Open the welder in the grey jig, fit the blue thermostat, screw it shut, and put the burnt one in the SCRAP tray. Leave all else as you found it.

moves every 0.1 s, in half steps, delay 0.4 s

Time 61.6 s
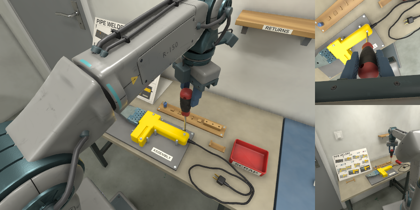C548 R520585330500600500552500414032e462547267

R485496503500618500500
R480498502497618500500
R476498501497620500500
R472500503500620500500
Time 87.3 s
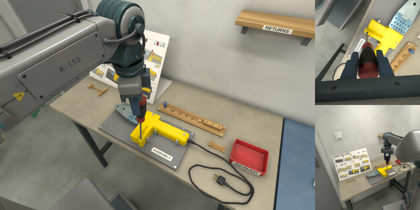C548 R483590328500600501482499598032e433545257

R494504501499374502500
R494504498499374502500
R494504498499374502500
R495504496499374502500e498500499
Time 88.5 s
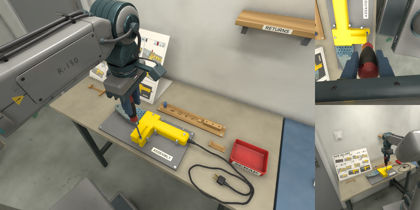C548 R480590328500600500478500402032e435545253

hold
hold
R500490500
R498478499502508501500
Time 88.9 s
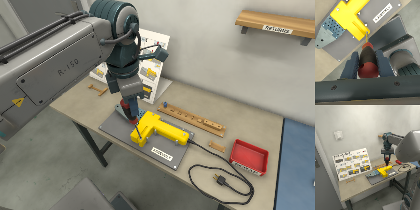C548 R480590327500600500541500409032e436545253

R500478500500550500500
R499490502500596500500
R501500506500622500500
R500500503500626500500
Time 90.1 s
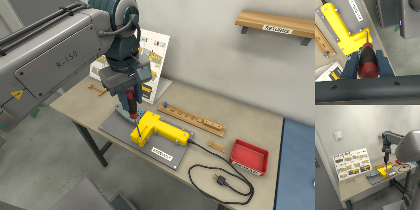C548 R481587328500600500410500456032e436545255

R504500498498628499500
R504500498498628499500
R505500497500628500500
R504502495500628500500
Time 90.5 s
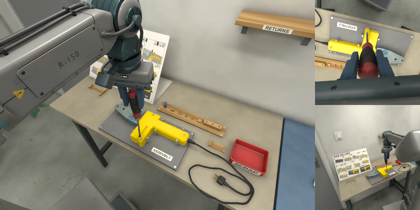C548 R482587329500600500405500532032e435545256

R502500494500628500500
R501500496500628500500
R498500496500626500500
R498500496498626499500
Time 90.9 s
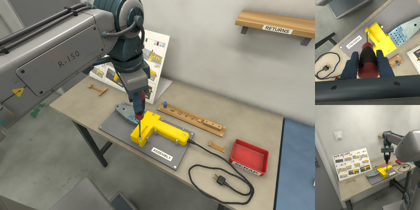C548 R483587328500600500466500594032e433545258

R498500496498628499500e478502510
R498500496498620499500
R498500499500578500500
R500500500500532500500
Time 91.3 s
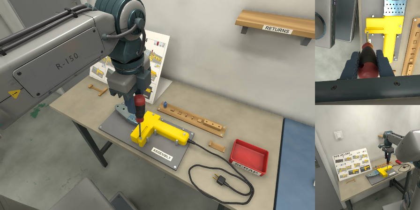C548 R483588327499600500561500579032e431545258

hold
hold
R500512500500486500500
R500522500500468500500
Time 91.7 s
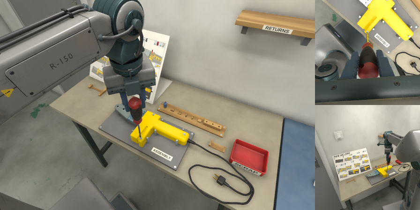C548 R482588327500600500597500524032e428545260

R502518501500432500500
R502506501500398500500
R502506504500378500500
R502506504499376502500
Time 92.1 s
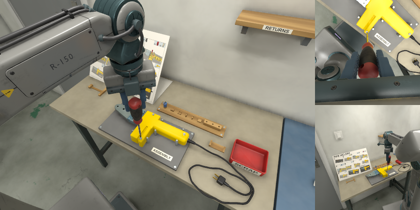C548 R482589327500600500596500528032e428545260

R502506504499376502500
R500506503499374502500
R497506503499374502500
R496506505499374502500
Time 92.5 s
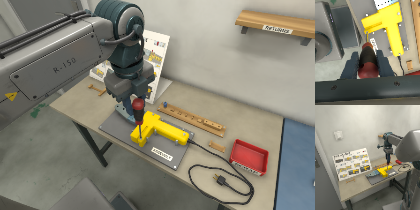C548 R483590327501600500564499577032e429545258

R497506503497374503500
R496506502497374503500
R496506502499376502500
R494506501499376502500
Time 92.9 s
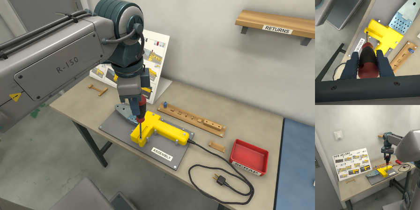C548 R483590328501600501472499596032e433545257

R496506499499374502500
R494506498497374500500
R494506498497374500500
R495506496497374500500
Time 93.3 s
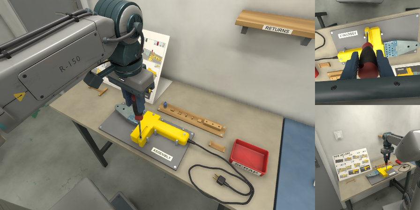C548 R482590329501600501413500550032e434544256

R498506496499376502500
R499506494499376502500
R499506494497374500500
R499506494497382500500
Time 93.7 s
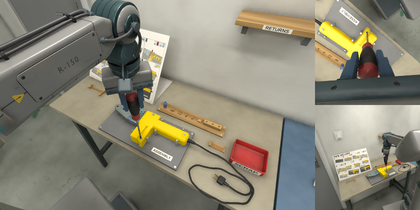C548 R481590329501600501411501455032e435544254

R500506497499424502500
R501506498499468502500
hold
hold
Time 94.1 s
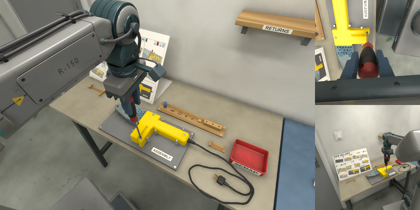C548 R480590328500600501477501403032e436544253

R500498500500450500500e497502503
R501490498499406502500
R501478498500414500500
R501470498500450500500
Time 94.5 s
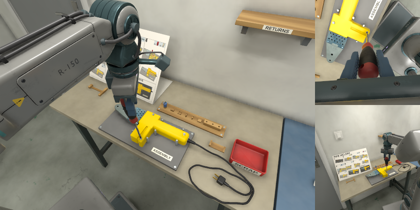C548 R480590328500600501500501400032e436544253

R498478499500480500500
R500492500
hold
R500498500500500500500
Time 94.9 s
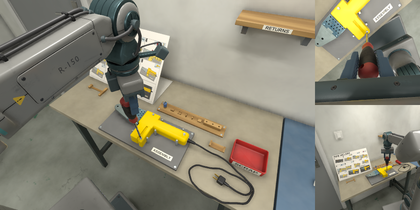C548 R481587327500600500547500412032e437545253

R500498500500508500500
R500498503500548500500
R501498508500592500500
R503498515500618500500
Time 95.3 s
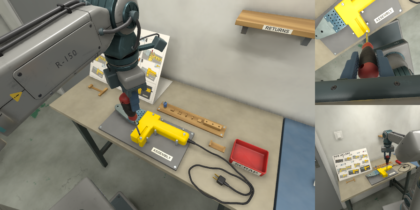C548 R481585327500600500552500415032e437545253

R506498521498624499500
R508498525498624499500
R511500527500624500500
R513500532501624498500
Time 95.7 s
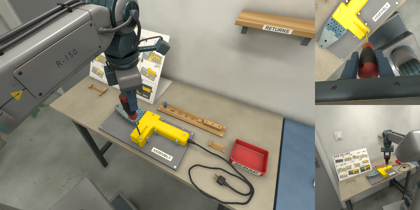C548 R481585328500600500512500401032e437544255

R516502534500624500500
R516502537500624500500
R519504537500624500500
R519504537500624500500
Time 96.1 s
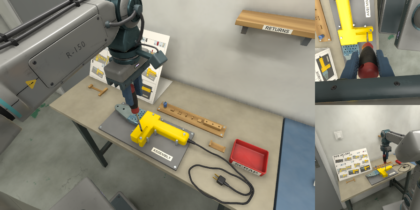C548 R482585333500600500440500420032e440544258

R520504535500624500500
R519504534500624500500
R519504534500624500500
R517506533500626500500
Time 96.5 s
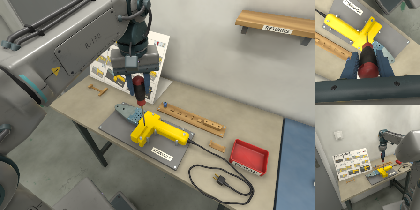C548 R486585341500600500400500505032e447545266

R515506528500626500500
R514506524498624499500
R512506520500624500500
R509506518500624500500
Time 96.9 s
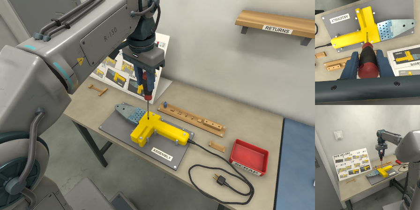C548 R490586348500600500440500580032e452546272

R507504514500624500500
R502506510500624500500
R502506504500624500500
R497504500498624499500
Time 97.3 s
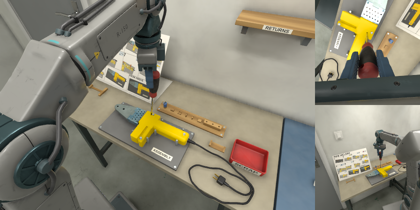C548 R493588353500600500523500597032e455547276

R497502497498616499500
R497502497498576499500
R498500499500532500500
hold
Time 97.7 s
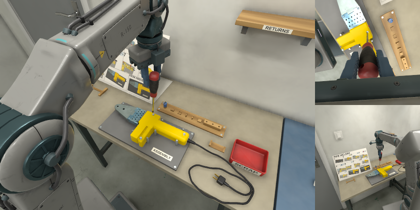C548 R493589355500600501589500545032e455547277

hold
R500510500500486500500
R500522500500468500500
R502518501500432500500
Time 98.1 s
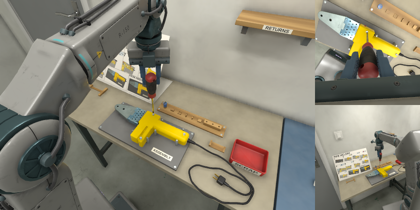C548 R493589354500600500600500502032e454547277

R503508503502398501500
R503508505500378500500
R503506505502374501500
R501506506500374500500
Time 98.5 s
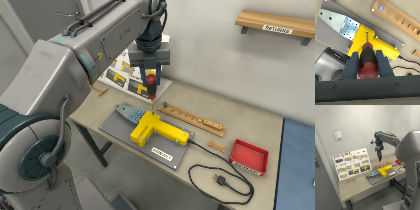C548 R493591354500600500599500516032e454547277

R501506506499374502500
R498506506500374503500
R498506506500374503500e514500499
R496506505500374503500
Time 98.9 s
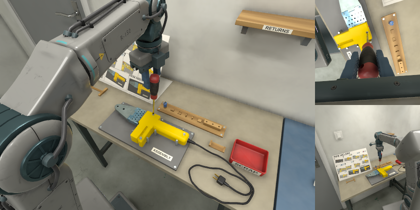C548 R493591355500600500554500584032e455547277

R496506505500374503500
R495506503499374502500
R493506502499374502500
R494506501499374502500
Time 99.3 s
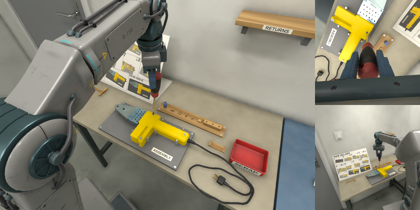C548 R493591356501600500470500595032e457547277

R494506501500376503500
R496506499499376502500
R494506498499374502500
R494506498499374502500
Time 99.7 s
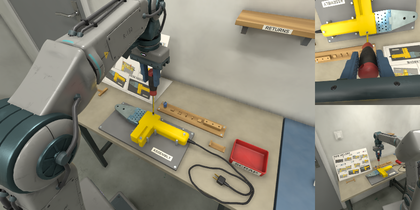C548 R492591357501600500407501537032e458547277

R495506496499374502500
R498506496499374502500
R498506496500374503500
R498506496500374503500
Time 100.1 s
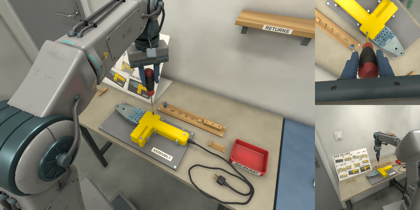C548 R491591357501600500407501463032e458547276

R500506497499374502500
R500506497500374500500
R503506497500382503500
R501506498500422503500
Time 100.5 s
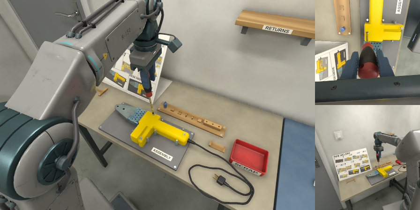C548 R491591356500600500480500402032e458547275

hold
hold
hold
R501490498
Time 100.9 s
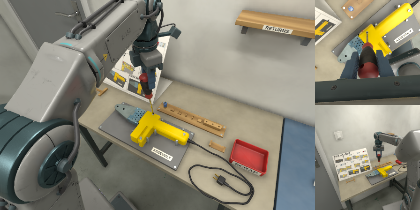C548 R491591355501600500552499415032e459547275

R501478498502508501500
R501478498502550501500
R499490502500596500500
R497498503497622500500
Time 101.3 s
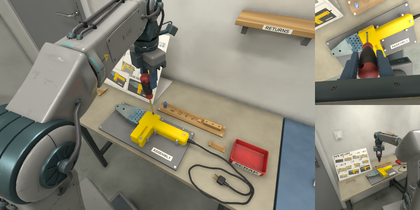C548 R491591355500600500564499423032e459547275

R499500504498626499500
R501500506500626500500
R501500506500626500500
R502500504500628500500
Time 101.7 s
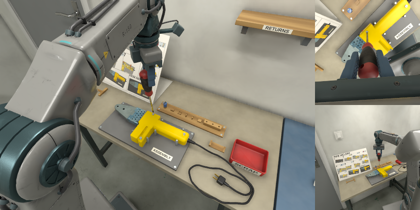C548 R491588355500600500514500401032e459547275

R503502503498628499500
R503502503498628499500
R503500503500628500500
R506500502500628500500
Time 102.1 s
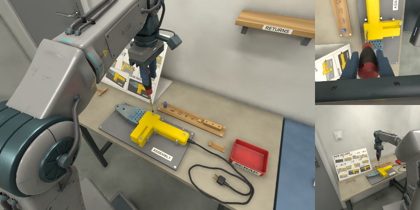C548 R491588356500600500440500420032e458547276

R506500499500628500500
R506502499500628500500
R504500498500628500500
R503500497500626500500
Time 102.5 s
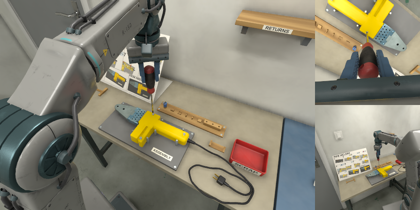C548 R492588357500600500400500508032e458548278

R503500497500628500500
R503500497500628500500
R503500497500628500500
R501500496500626500500
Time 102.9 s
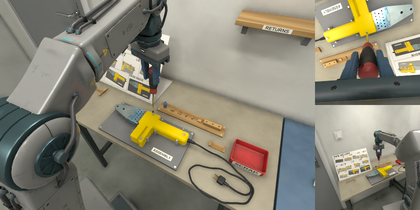C548 R493589356500600500444500583032e457548278

R499500494500628500500
R498500496500628500500
R498500496500620500500
R497500497498578499500
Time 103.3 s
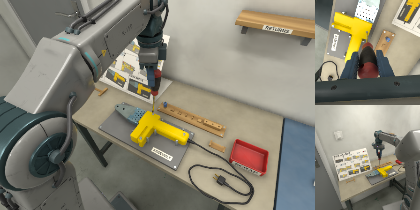C548 R493589356500600500520500598032e456547278

hold
R500500500500506500500
hold
hold
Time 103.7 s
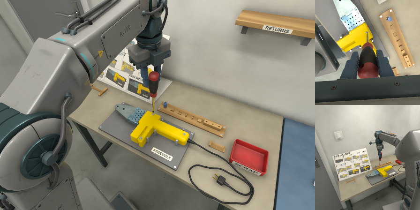C548 R493589355500600500588500547032e454547277

R501510498500486500500
R501520498500468500500
R503518500500430500500
R502506504500398500500e511502499
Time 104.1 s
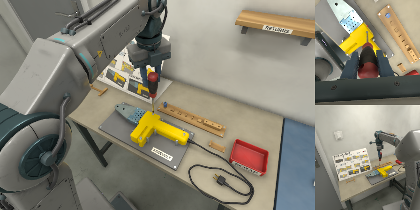C548 R493589355500600500590500544032e454547277

R502506504499380502500
R502506504499376502500
R499506504499374502500
R499506504499374502500
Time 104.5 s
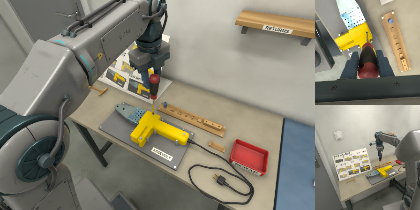C548 R493591355501600501562499578032e455547277

R497506503499374502500
R496506502499374502500
R496506502499374502500
R496506502497374500500
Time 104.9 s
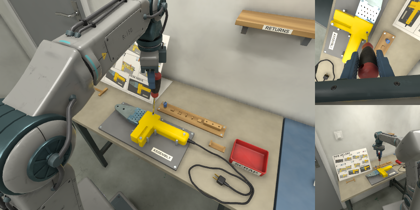C548 R493591356500600501480499598032e457547277

R494506501499374502500
R494506498497374500500
R494506498499374502500
R495506496499374502500
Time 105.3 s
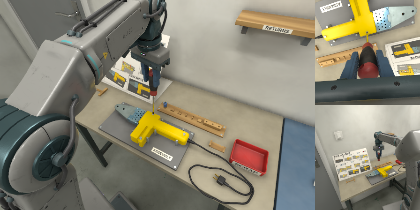C548 R493591357500600501412500547032e457547277

R495506496497374500500
R498506496497376500500
R498504496497376500500
R499504494499374502500
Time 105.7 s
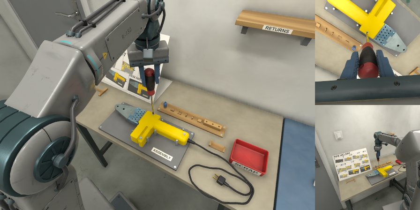C548 R491591356500600501407501462032e457547276

R499504494500374500500
R501504493500374500500
R501504496500374500500
R503502497500382500500
